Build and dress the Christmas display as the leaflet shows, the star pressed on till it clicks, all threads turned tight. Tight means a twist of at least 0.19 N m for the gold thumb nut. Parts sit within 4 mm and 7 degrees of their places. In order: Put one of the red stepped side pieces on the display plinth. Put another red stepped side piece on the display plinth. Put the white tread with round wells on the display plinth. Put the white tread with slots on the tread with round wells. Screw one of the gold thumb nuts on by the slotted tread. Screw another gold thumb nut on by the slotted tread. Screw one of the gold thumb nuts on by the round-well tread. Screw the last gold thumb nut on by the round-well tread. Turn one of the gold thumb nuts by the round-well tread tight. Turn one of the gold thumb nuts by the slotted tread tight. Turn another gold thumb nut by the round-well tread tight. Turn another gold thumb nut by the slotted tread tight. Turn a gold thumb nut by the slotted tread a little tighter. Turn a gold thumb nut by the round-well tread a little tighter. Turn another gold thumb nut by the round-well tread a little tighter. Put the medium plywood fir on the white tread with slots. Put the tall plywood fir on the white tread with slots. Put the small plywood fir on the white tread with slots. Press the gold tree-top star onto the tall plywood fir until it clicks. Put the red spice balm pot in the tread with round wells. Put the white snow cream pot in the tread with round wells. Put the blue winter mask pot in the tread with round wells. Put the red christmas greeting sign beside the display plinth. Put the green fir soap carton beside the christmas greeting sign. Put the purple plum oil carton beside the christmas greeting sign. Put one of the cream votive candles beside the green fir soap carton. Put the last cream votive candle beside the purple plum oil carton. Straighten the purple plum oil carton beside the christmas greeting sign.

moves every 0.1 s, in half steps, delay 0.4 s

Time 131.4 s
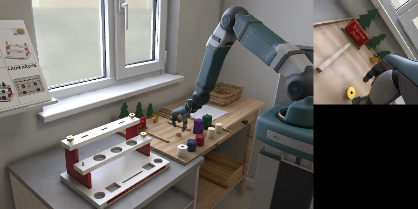C521 R532643564507598517429492570025t515519625i515574626m506544574e570511509

R500520500
R500506500
hold
Rt500507500i500494500
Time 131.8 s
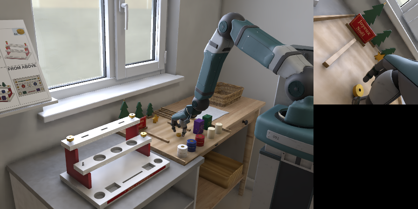C521 R532651563507598517429493570025t515519625i515574626m506544574e568518512

hold
Ri500493500
R500504500t501506500i500493500
Rt501506500i500493500
Rt501506500i500493500
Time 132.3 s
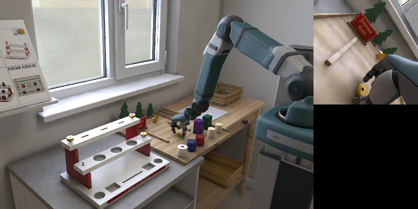C521 R532652563507598517429493571022t515521625i515572626m506544574e568519512

Rt501507499
Rt501505498i501495498m500500499
Rt501509497i501491497m500500497
Rt502511497i502490496
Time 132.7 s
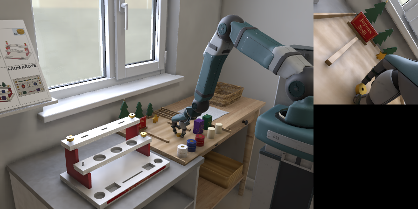C521 R532652563507598517429493570014t514526625i515565626m506544574e568519512

Ri501491497m500500497
Rm500500497
Ri501492498m500500497
Rm500500497
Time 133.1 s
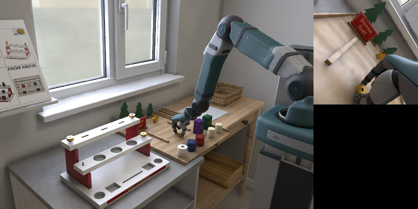C521 R532652563507598517429493570012t514526624i515562626m506544573e568519512

hold
R500498500m500500497
R501474499
R504442496t501510498i501493498m500500497
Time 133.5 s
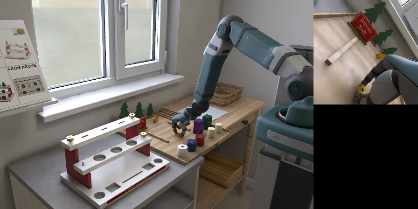C521 R532652563507598517429493570011t514526624i515561625m506544570e568519512

R512408486t501506499i501496499m500500497
R518390475m500500499
R502396455499494499500m500500501
R477412434499488499500t501507499i500494499
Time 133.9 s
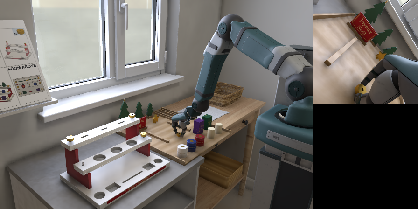C521 R533650563507598517429493571011t515527624i515561625m506544566e568517511

R446446419500480500500t501508498i500493498
R424478410499476499500t501508498i501492497m500500499
R414492405499472499500t501509498i501490497
R411494402500472500500t501510498m500501498
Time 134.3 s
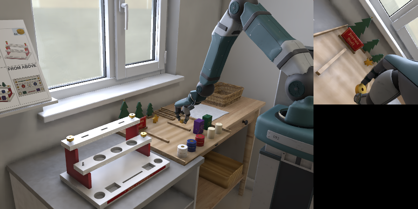C521 R534629558507598518428492569012t515527624i516562626m507544565e574498501

R411494402499472501500
R410496401497472500500
R407496401500472500500m500500499
R409494399500472500500
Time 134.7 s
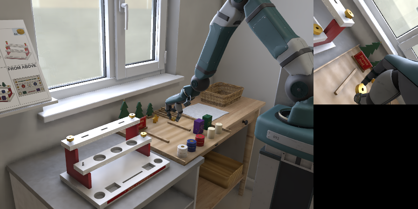C521 R520621539504598519417493556011t515527624i515562625m507544565e570491489

R410494398500472500500
R410494398499474501500
R409494399499474501500
R410494401500474500500
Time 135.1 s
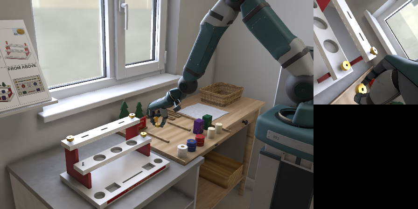C521 R499620517500598519407493535011t515527624i515562626m507545563e560491477

R411496399500476500500
R411494399499478501500
R412494396499478501500
R413494398500478500500
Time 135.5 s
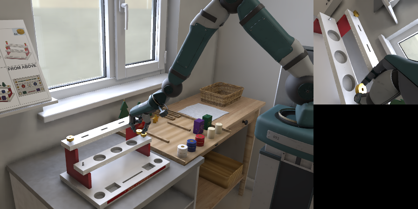C521 R483619499497598519402493518011t515527624i515562626m507545563e555492470

R411494399500480500500
R413496404499482501500
R423510421499486501500
R435522443499490501500
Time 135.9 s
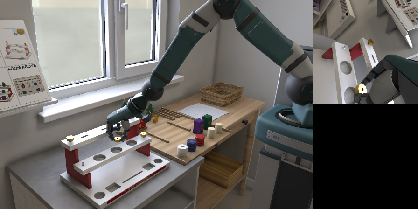C521 R461617476494598518400494499011t515527624i515562626m507545563e546498459

R459526470
R482524492
R494514500t501508498i501492498
Rt501505499i501495499m500500501
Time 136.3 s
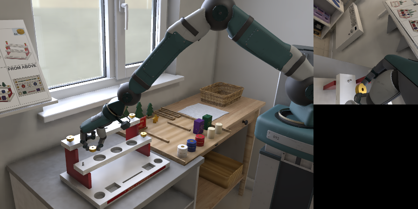C521 R444618459492598516401494487011t515527624i515562626m507545563e538508452

Rm500500502
Rm500499503
Rt500505499m500499503
R500498503501500501500
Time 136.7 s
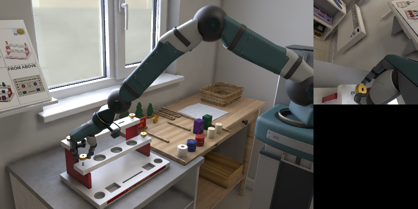C521 R440622457491598516401494486011t515527624i515562626m507545563e536511452

R497498506
hold
hold
hold
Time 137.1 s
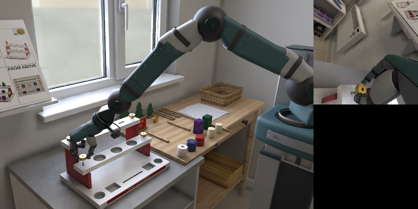C521 R440622457491598516401493486011t515527624i516563626m507544565e536511452

R501504501
R501510501
R500514500
R500514500499502501500
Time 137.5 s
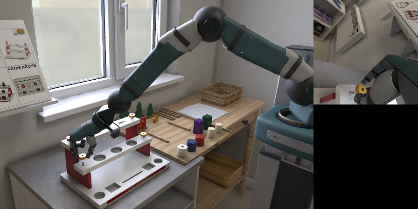C521 R439622457490598517401493486011t514527624i516563626m507544566e536511452

R500512500
R500512500
hold
Rt501505499m500500501
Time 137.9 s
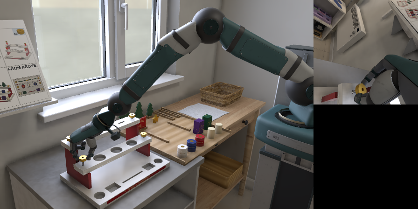C521 R439625458490598516401493487011t514527624i516563626m507544566e535513452

hold
hold
R500506500
R500510500
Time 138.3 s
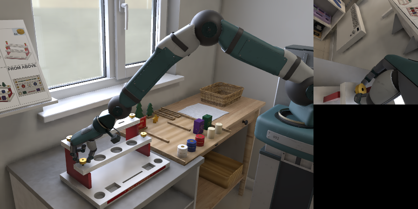C521 R439626458490598516401492487011t514527624i516563626m507544567e535514452

hold
R500502500
hold
hold
Rt501504499i500496499
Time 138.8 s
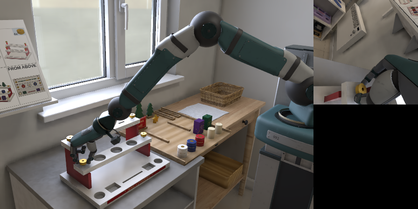C521 R439628458490598516401492487011t514527624i516563626m507544567e534515452

Rt500501500i500499500
Rt500499500i500501500
Rt500497500i500503500
Rt500495500i500505500
Rt501495500i500508500m500500502
Rt501499500i500505500m500501503
Ri500502499m500501504
R501496499t500502500m499500505
R506480495500498500500m499500502
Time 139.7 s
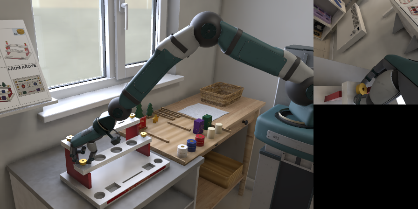C521 R439628458490598516401492487016t514524624i515566626m507544567e534515452

R512464489m500500502
R522462482500498500500m500500501
R525468480500496500500
R516480485
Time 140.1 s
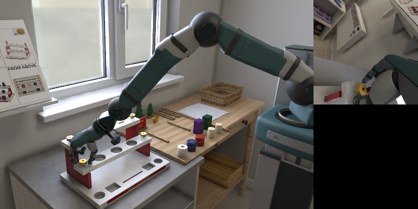C521 R440627457490598516401492487019t515523624i516570625m506544572e535513452

Rm500500501
hold
hold
hold
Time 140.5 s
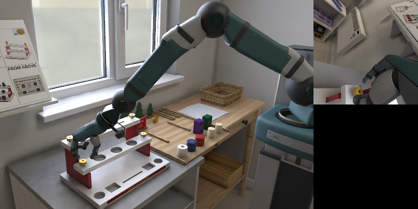C521 R443620454489598516402492485019t515524625i516570625m506544573e538507451

Rt500496500i500505501m500500504
Rt500486502i501514502m499503521
Rt500473501i504527501m498524542
Rt501472499i505528498m499549545
Rt500478497i506518498m501559528
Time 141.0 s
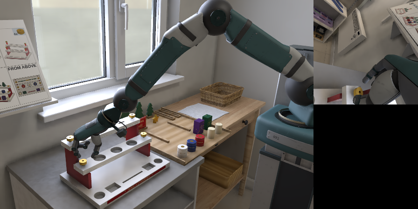C521 R444619453490598516402492484019t515524625i516571625m506544574e539506450

Ri505510498m502540509
Rm502519500
hold
R501494501501498499500
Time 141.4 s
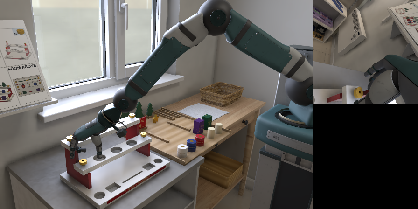C521 R444619453490598516402492484066t515499626i519596627m504565617e539506450

R504456510510488493500
R511424523523476487500
R521438540538456476500
R529472558549436465500
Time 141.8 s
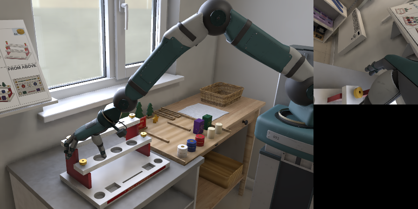C521 R444619453490598516402492484096t515488623i524604625m507606626e539506450

R530494568551426461500
R533502573545420461500
R537504575540418460500
R538502576533416459500
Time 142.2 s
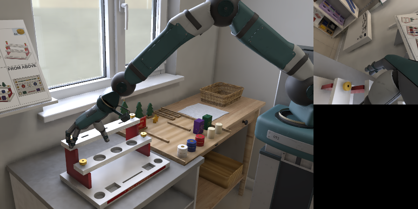C521 R447608459495595531406506466096t515488623i524604625m507606626e544500451

R538502579526412457500
R540502583518410458500
R541500588510410461500
R537498583501416463500
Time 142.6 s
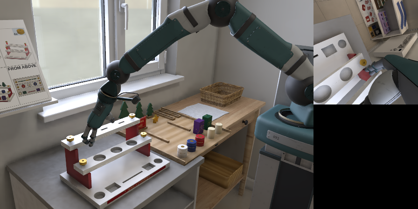C521 R455607477491579561454551427096t515488623i524604625m507606626e543502457

R524500552497448476500
R508502517497482491500
hold
R501502499500500500500
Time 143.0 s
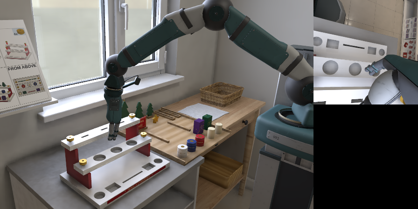C521 R462607492475576560516564425096t515488623i524604625m507606626e542505463

hold
hold
hold
hold
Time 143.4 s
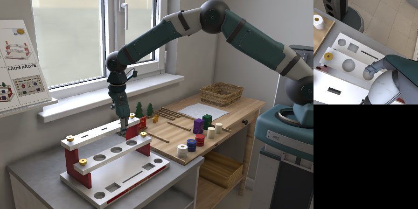C521 R465607498470580552540560431096t515488623i524604625m507606626e542507467

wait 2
B502500500
B510500500
R499500499 B524500500
B539500500
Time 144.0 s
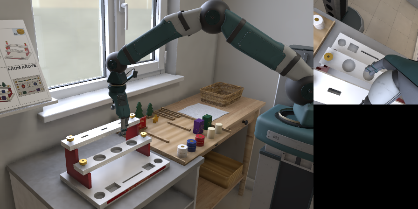C521 R465607499470580552540560431096t515488623i524604625m507606626e542507467

B549500500
B555500500
B556500499
B553500499
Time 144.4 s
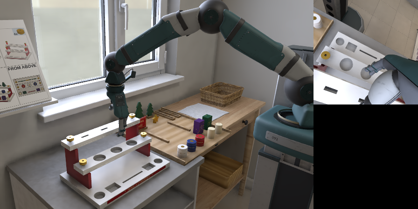C521 R462607496469580552540560431096t515488623i524604625m507606626e538507463

B546500500
B534500500
R503498503 B519500500
hold
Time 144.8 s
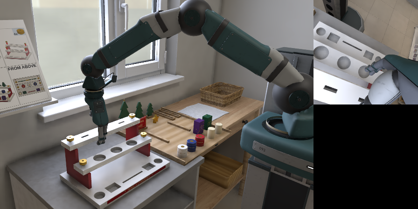C521 R446607478470580552540560431096t515488623i524604625m507606626e522507447

hold
hold
hold
hold
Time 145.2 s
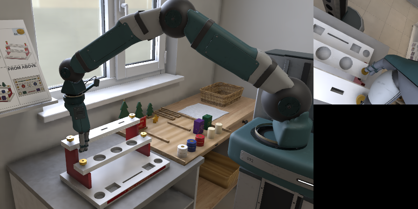C521 R435607467470580552540560431096t515488623i524604625m507606626e512507436

hold
hold
hold
hold
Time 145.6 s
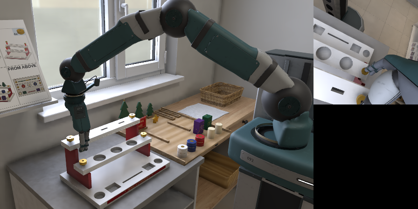C521 R435607467470580552540560431096t515488623i524604625m507606626e512507436

hold
hold
hold
hold
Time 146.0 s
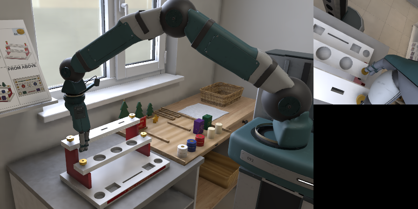C521 R435607467470580552540560431096t515488623i524604625m507606626e512507436

hold
R497518500
R496534498
R496536498
R499528499
R500516500
hold
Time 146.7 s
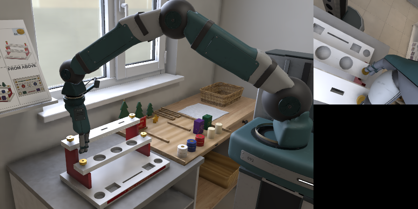C521 R435611467470580552540560431096t515488623i524604625m507606626e511509436

hold
hold
hold
hold
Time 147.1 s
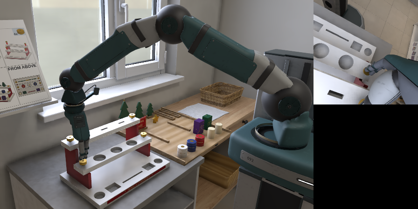C521 R435615467470580552540560431096t515488623i524604625m507606626e510511436

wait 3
R500514500
R503528500500508500500
R514522506500550500500
R525516509500594500500m500504500
R529514508500614500500i500505498m500506499
R532514502500618500500m500507499
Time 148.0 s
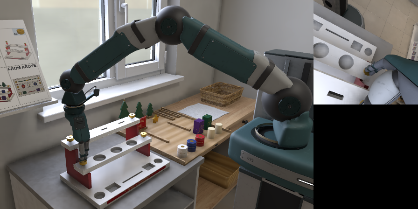C521 R435617467471580553538560430096t515488623i524603625m507603625e509512436

R533514494501618501500i501506498m500508500
R532514487501618501500i501507498m500508500
R526514481500618500500i501507497m500509500
R522516477499618499500i500507497m499509499
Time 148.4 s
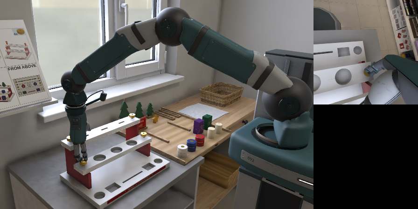C521 R443617468517580558478560423096t515488623i523602625m507602625e509513438

R517516471499616499500i500508497m499510499
R509514469497616497500m499511499
R502514468496616496500i500509497
R495514469496614496500i500508497m499511499
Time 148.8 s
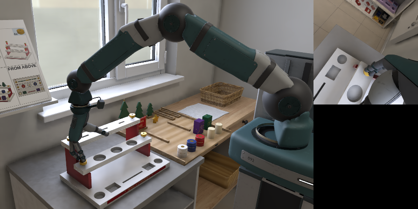C521 R449617463551581530430559460096t515488623i524603625m507603625e511510438

R490514471496612496500m499512499
R482514475496614496500i501507497
R477516478496614496500m499513498
R474516484496612496500
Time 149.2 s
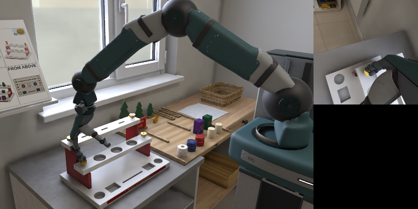C521 R449617453552581475426558535096t515488623i523606624m506604625e513506438

R473516489496612496500m500514498
R470516495496612496500i501503499
R470516500496612496500i501502499m500514498
R473518506497612497500m500515497
